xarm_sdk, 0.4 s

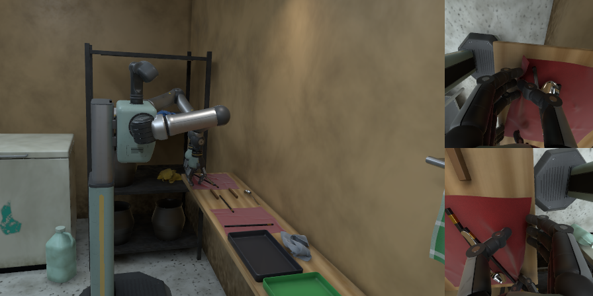R 377 32 25, 0 1 -100, -100 5 0, 24, tips 0 -22 145, 23 20 146, 0 20 146, -23 20 146. L 390 199 24, -3 -1 -100, 100 1 -3, 0, tips 0 6 143, 23 -2 144, 0 -11 147, -23 -2 144. Base. Camera -91 -1903 691, 29 93 -23, 96 -29 6
right.set_servo_cartesian([377.4, 31.9, 24.9, 179.9, 0.3, -92.6])
right.set_gripper_position(164)
right.move_thumb(0.0, -21.7, 145.0)
right.move_index(23.0, 20.1, 146.2)
right.move_middle(0.0, 20.3, 146.1)
right.move_ring(-23.0, 20.3, 146.1)
left.set_servo_cartesian([390.2, 199.4, 24.0, -178.4, 0.3, 90.8])
left.set_gripper_position(0)
left.move_thumb(0.0, 5.5, 143.0)
left.move_index(23.0, -2.0, 143.7)
left.move_middle(0.0, -10.9, 146.9)
left.move_ring(-23.0, -2.2, 143.6)
base.move(0.0, 0.0, 0.0)

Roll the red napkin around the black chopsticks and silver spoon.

right.set_servo_cartesian([375.1, 31.4, 16.9, 179.8, 0.2, -96.1])
right.set_gripper_position(163)
right.move_thumb(0.0, -21.6, 145.1)
right.move_index(23.0, 20.3, 146.2)
right.move_middle(0.0, 19.8, 146.1)
right.move_ring(-23.0, 19.8, 146.1)
left.move_thumb(0.0, -1.7, 139.7)
left.move_index(23.0, -1.8, 143.6)
left.move_middle(0.0, -2.6, 144.1)
left.move_ring(-23.0, -1.9, 143.6)
